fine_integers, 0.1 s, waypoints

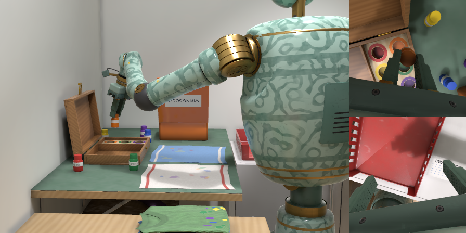R 402 -274 155, 25 0 -97, -1 -100 0, 110. L 625 392 130, 28 20 -94, 52 -85 -2, 23. Base. Camera -1088 1019 399, 88 -45 -15, -46 -89 0
40176,-27448,15461,-31151,197,-3997,11000,62453,39226,13041,-28706,-8066,-5025,2324,0,0,0

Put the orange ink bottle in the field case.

40177,-27449,15461,-31157,198,-4001,11000,60768,41749,10677,-27951,-9855,-4860,39,28,-1,-13
